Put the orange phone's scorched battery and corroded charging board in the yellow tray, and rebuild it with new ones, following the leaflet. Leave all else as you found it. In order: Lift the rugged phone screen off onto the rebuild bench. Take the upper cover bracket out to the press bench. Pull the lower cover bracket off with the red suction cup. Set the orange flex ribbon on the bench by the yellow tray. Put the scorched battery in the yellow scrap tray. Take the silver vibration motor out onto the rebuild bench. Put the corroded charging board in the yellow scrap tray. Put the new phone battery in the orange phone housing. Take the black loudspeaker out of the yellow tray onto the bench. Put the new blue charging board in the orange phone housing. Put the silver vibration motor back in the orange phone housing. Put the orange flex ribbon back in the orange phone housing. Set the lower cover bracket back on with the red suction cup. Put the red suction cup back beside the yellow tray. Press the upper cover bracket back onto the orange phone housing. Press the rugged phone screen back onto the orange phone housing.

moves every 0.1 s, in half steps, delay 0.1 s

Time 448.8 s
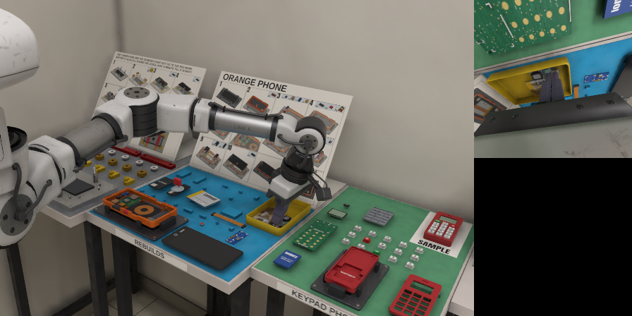C523 R527634476478596516441500419000e450569477

R500506500
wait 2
R501502502500500500510
R501502504500500500508
hold
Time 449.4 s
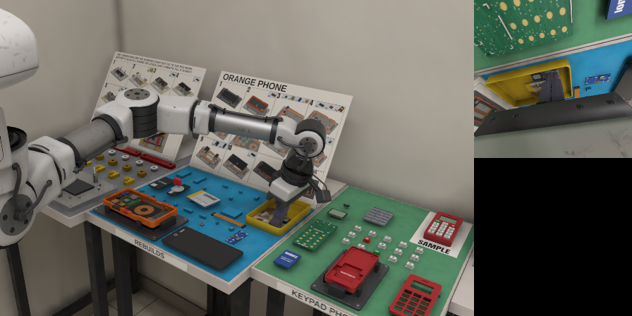C523 R527635476478596516441500419000e450570477

hold
hold
hold
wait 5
R500488500
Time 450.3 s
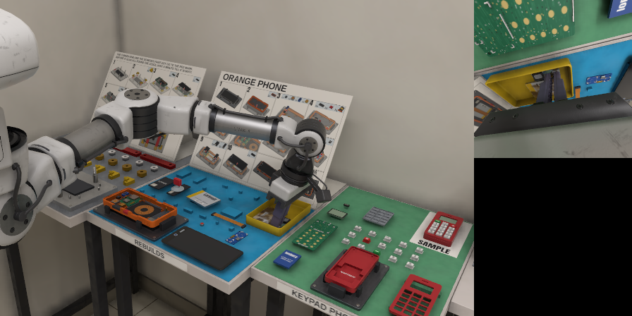C523 R527635476478596516441500419006e450570477

R500470500e501478496
R498446501500498500500e497466495
R493434502500494498500e490466498
R481444510501482496500e476472505
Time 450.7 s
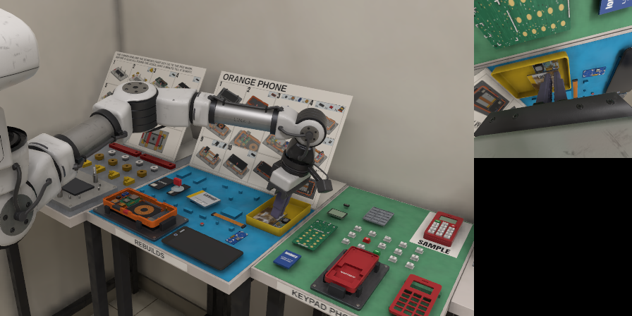C523 R527627476478596516442500419006e450567476

R467464519501470494540
R459484525499464494540
R457496527500462492540
R457500525500462492540
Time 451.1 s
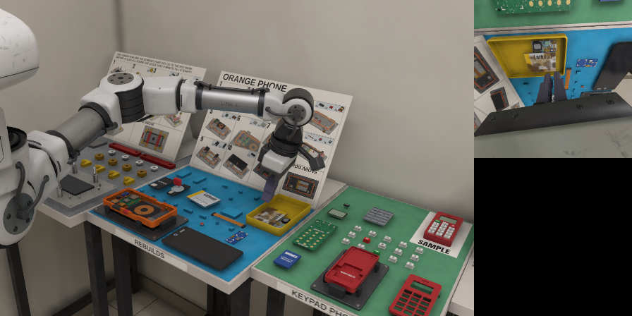C523 R520621480479597512460502408008e443563478

R457500525500460492540e447496516
R457500525499460494540e450494513
R457500525499462494534e446496512
R457502525500462492500e446500512
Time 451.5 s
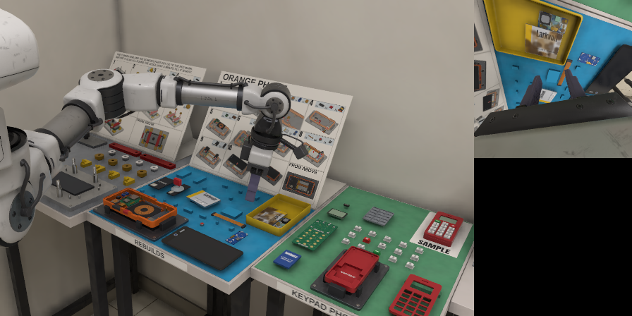C523 R511621486483598507488504401050e432562482

R457502527500460492500e444498509
R458500527500460492500
R458500527502462492500
R459500525502462492500
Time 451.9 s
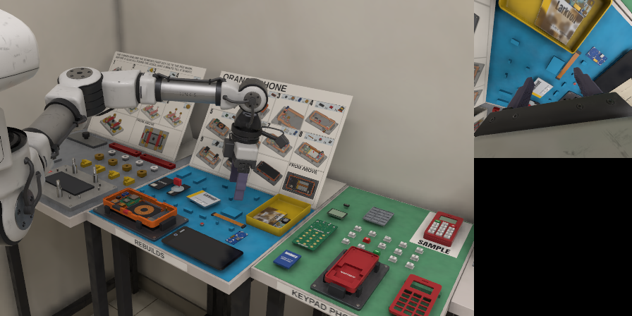C523 R502621491488599503516505401079e420562484

R457502525500462492500
R457502525500462492500
R458500527500462492500e449496498
R458500527499462494500
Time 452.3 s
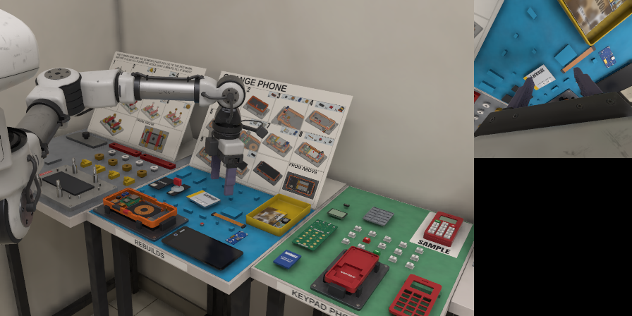C523 R493621496493600501543504410079e409563485

R458502527500462492500
R461518524500464492500
R466532523499468494500
R478544513499480496500
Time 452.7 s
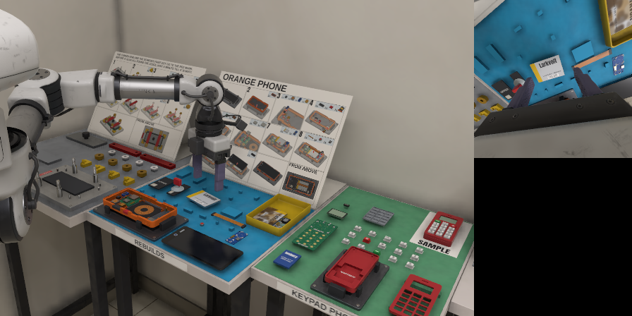C523 R485624501499600500565501424079e398563484

R492544506500492498500e489516502
R498528501
R500510500
hold
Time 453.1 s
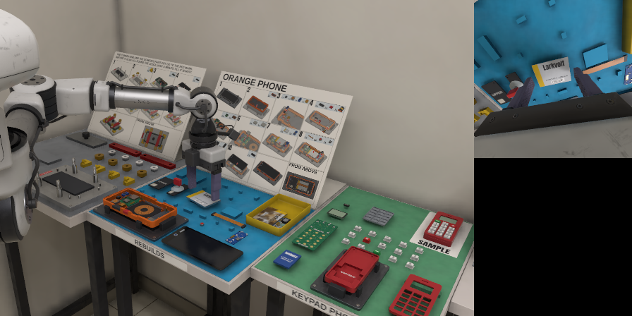C523 R483631503500600500570500428079e394567484

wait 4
R500516502
R499528504500498500481
R500524502
hold
